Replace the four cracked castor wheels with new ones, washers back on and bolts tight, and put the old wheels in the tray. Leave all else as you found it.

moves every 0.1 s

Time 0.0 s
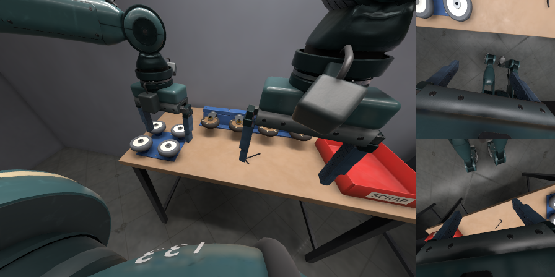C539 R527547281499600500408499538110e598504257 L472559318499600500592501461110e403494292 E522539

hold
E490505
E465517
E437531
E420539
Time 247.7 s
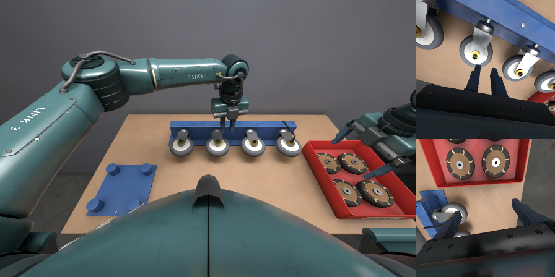C550 R604589299500600500515500401109e633537229 L516596333501600493599500516022e447534309 E500550

B500484500
B500480500
B500476499
B500473499
B500471500
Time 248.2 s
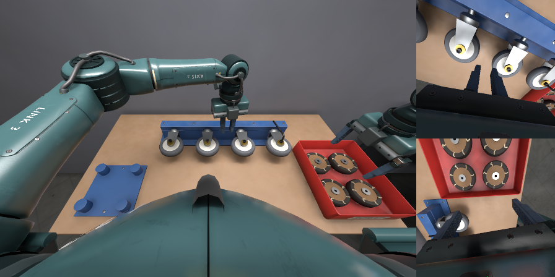C550 R603590299500600500515500401109e633537229 L516596333501600493599500516022e446534309 E500550

B500468500
B500466500
B500464499
B499463499
B499462499
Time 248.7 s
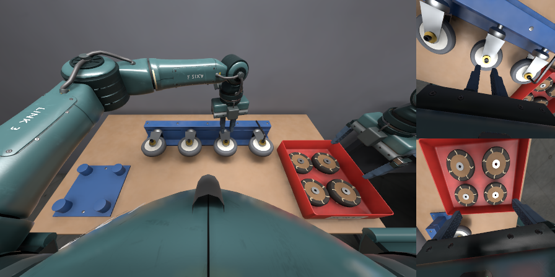C550 R603590299500600500515500401109e633537229 L516596333501600493599500516022e446534308 E500550

B500462500
B500463500
B500465500
L500500500 B500467499
B500469499
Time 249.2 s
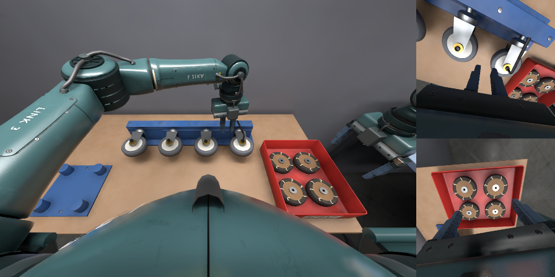C550 R603590299500600500515500401109e633537229 L516596333501600493599501516022e446534309 E500550

B500471500
B500474500
B500478500
B500482500
B500486500
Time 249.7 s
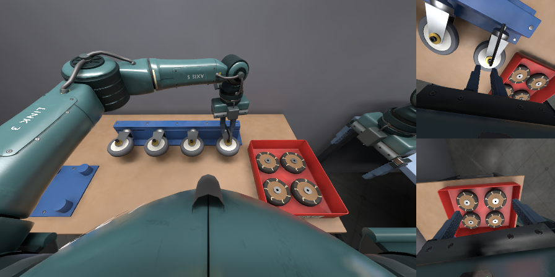C550 R603590299499600500515500401109e632537229 L516596333501600493599501516022e446534309 E500550

B500490500
B500494500
hold
hold
hold
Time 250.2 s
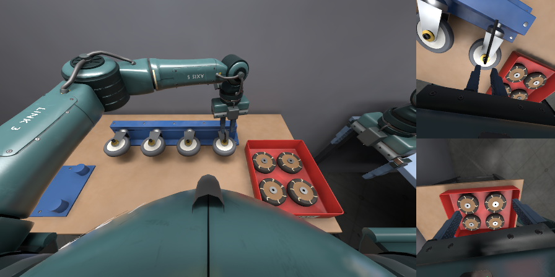C550 R603590299500600500515500401109e633537229 L516596333501600493599501516022e446534309 E500550

hold
hold
L499511502502501500500
L497521504503501500500
L498524503
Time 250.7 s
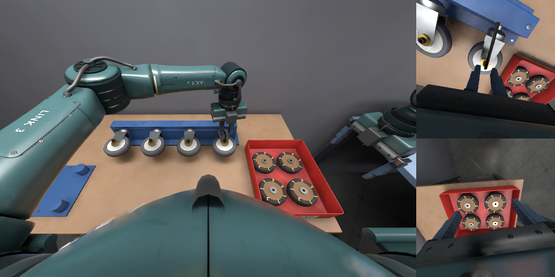C550 R603590299500600500515500401109e633537229 L515602334501600495599500515022e446537309 E500550

L500520501501500500500
L500513499
L500505500
L500502500
hold
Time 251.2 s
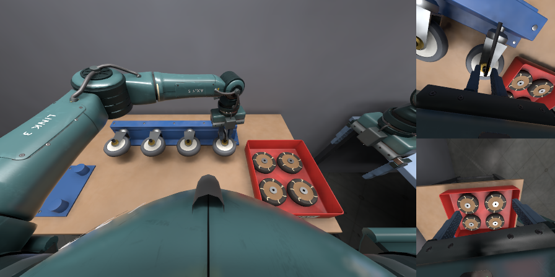C550 R603590299500600500515500401109e633537229 L515607334501600496599500515022e446540309 E500550

L500500500500500500478
hold
hold
hold
L500500500
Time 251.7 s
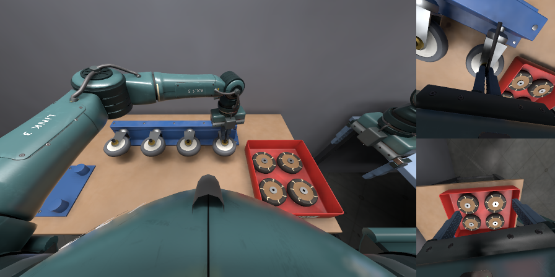C550 R603590299500600500515500401109e633537229 L515607334501600496599500515005e446540309 E500550

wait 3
L500498500501500500500
L500496500502500500500
L500494500503500501500
L498493500503499501500
L486485499502496500500
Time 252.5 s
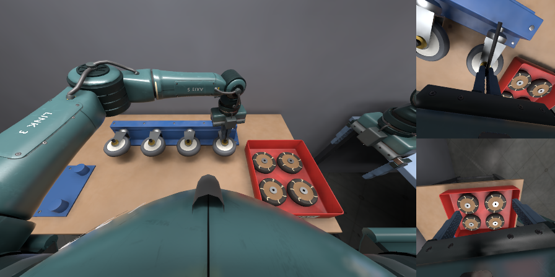C550 R603590299500600500515500401109e633537229 L515605334500600500599500516005e445538309 E500550

L471478500500491500500
L457483500499489500500
L450494500499489500500
L446500500500489500500
L446500500500489500500
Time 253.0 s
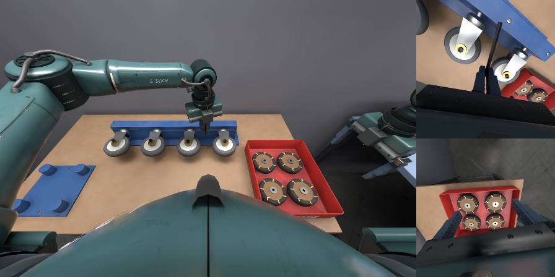C550 R603590299500600500515500401109e633537229 L492598334500600500594500534005e423533307 E500550

L446499499500489500500
L446499500499489501500
L447500500499490501500
L447500500500489500500e462497478
L447500499500489500500e463496475
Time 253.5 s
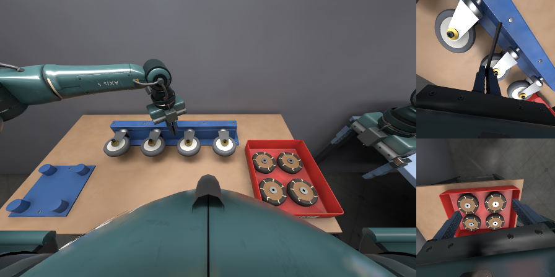C550 R603590299499600500515500401109e633537229 L463598334500600500585500553005e399533296 E500550

L447499499500489500500
L445499500500489500500
L446500500500490500500
L446500500500490501500
L447500500500489501500
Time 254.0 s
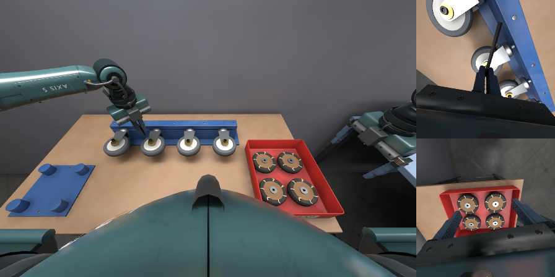C550 R603589299500600500515500401109e633537229 L434598334500600500573500569005e381533281 E500550

L446499500500489500500
L446499500500489500500e483498474
L446500500500489500500
L450499500500490500500
L469500499500494501500
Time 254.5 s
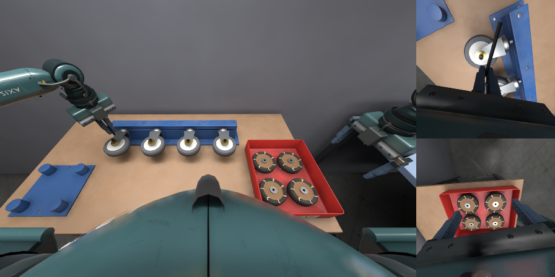C550 R603589299500600500515500401109e633537229 L405597334501600500557499582005e372533267 E500550

L489500500500498501500
hold
hold
L501509499498501497500
L501516498496502494500
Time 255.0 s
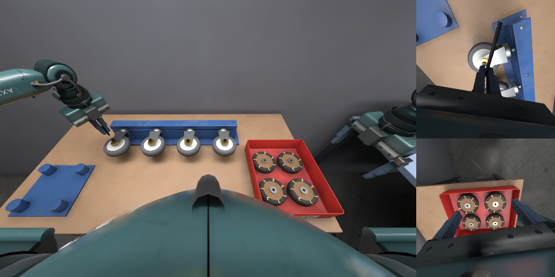C550 R603589299500600500515500401109e633537229 L402599334502600499556500583005e371534267 E500550

L501516499495502493500
L501511501496501494500
L500506501
L499503500
L498501500500498500500
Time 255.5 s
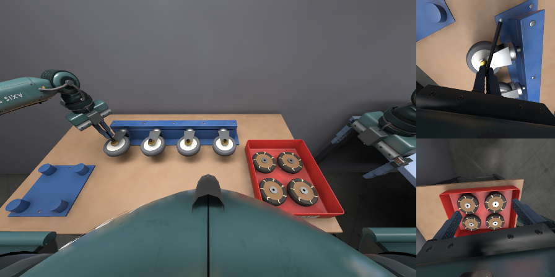C550 R603589299500600500515500401109e633537229 L402604334510599493558500582005e372536268 E500550

L498501501501497500500
L498501500506501501500
L499501498510505503500
L501501500503501507500
L502501502494496509500
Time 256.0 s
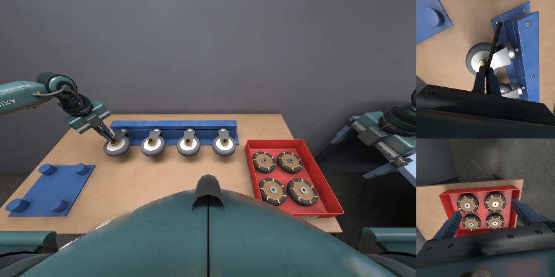C550 R603589299500600500515500401109e633537230 L402604334505600501558496581005e371536265 E500550

L502502502496501506500
L501502500503507501500
L500503500505503499500
L500502500502497500500
L500501500500496500500
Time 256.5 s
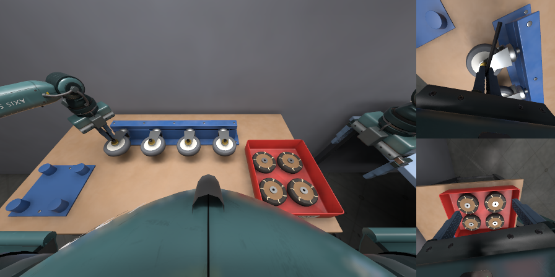C550 R603589299500600500515500401109e633537229 L402605334500600500559500581005e371536267 E500550

hold
hold
L500501500500500500511
hold
hold
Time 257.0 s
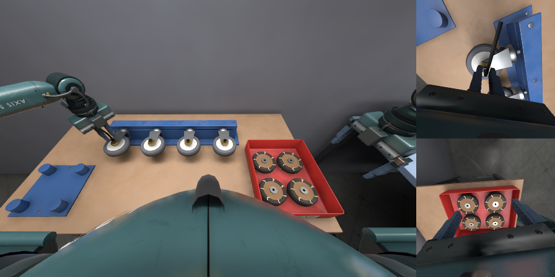C550 R603589299500600500515500401109e633537229 L402605334500600500558500582016e371536267 E500550

hold
L500497500
L500482500
L497468499500500500484
L479478492
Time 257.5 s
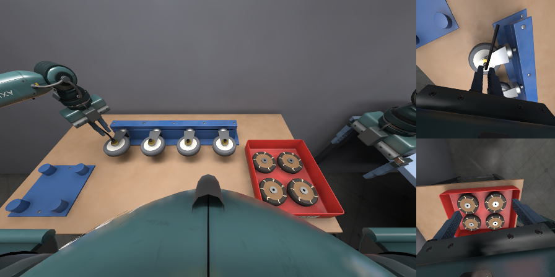C550 R603589299500600500515500401109e632537229 L401597333500600500558500582006e371535266 E500550

L462498487
L460517496e495501487
L469527512
L486520522
L500508525
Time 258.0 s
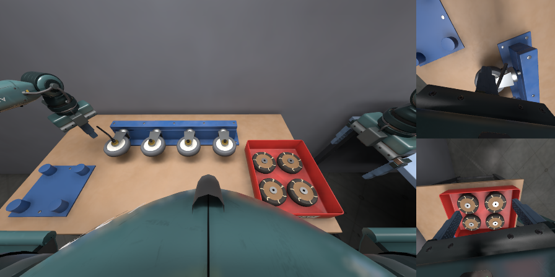C550 R603590299500600500515500401109e633537229 L386605337500600499558500582000e370536264 E500550

L508500525
L512500523
L518500522
L523500519
L532500512
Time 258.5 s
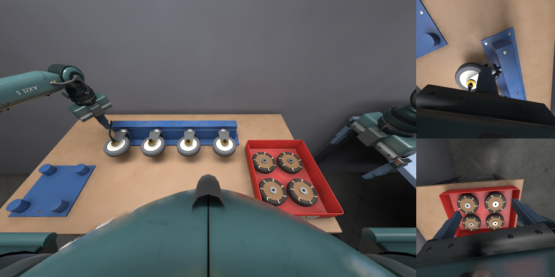C550 R603590299500600500515500401109e633537229 L395605348500600499558500582000e377536276 E500550

L539500504
L542500490
L540500476
L529500462
L515501453e483496473
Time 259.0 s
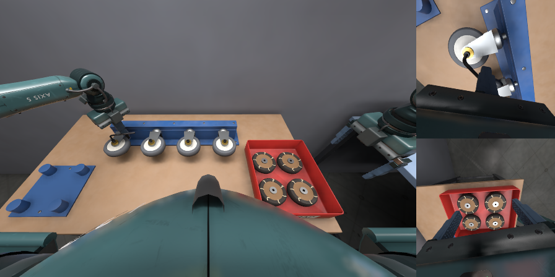C550 R603590299500600500515500401109e632537229 L414605336500600500558500582000e377536275 E500550

L496501453
L480500459
L465501472
L456501489
L456501510
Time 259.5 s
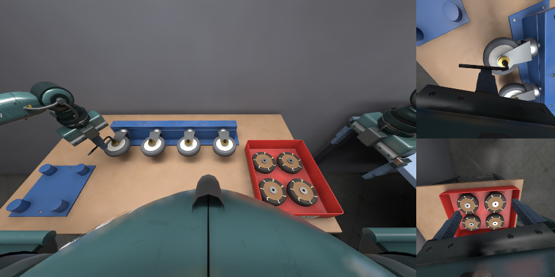C550 R603590299500600500515500401109e633537229 L399606323500600500558500582000e367536257 E500550

L463500527
L480500540
L498499546
L519499541e521497539
L535500530e520496534
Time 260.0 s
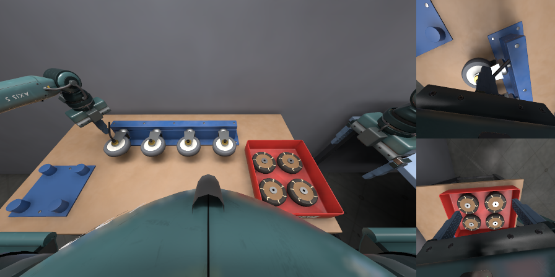C550 R603590299500600500515500401109e633537229 L397606343500600499558500582000e374536271 E500550

L544500511501499501500
L546500492
L536500473
L522500460500500499500
L501501455
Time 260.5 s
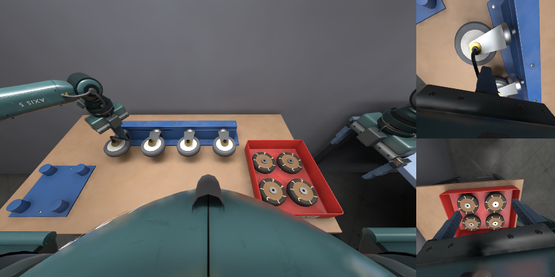C550 R603590299500600500515500401109e632537229 L415606332500600500557500582000e374536272 E500550

L482501458
L466500471
L457500487
L457501508
L462501525
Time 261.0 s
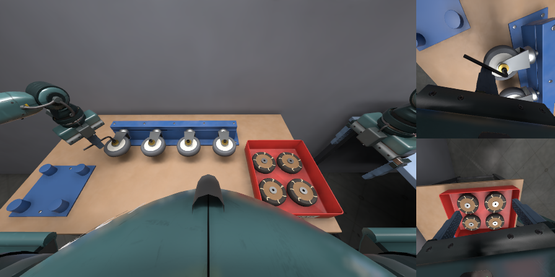C550 R603590299500600500515500401109e633537229 L395606325501600500557500582000e367537256 E500550

Re500501500 L478500539e511496528
L496500545
L517499542
L534499532
L543500513
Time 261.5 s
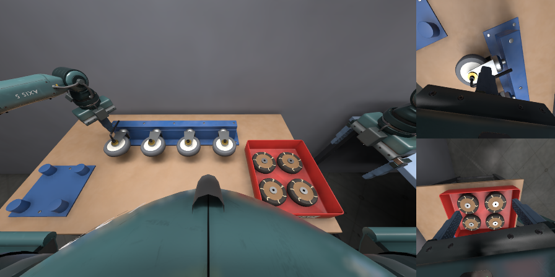C550 R603590299500600500515500401109e633537229 L402606344500600499557500582000e376536274 E500550

L545500494
L536500475
L523500462
L504501455500499500500
L485501457
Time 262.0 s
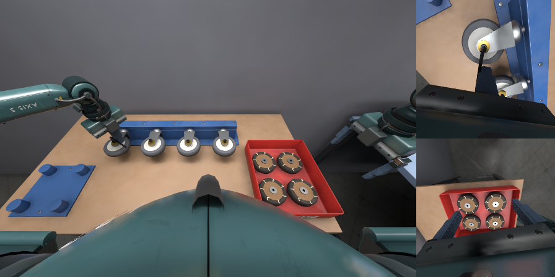C550 R603590299500600500515500401109e632537229 L413606327500600501556500583000e372536269 E500550

L468500470
L457500485
Re500500501 L456501505e495497486
L462501523
L477500539
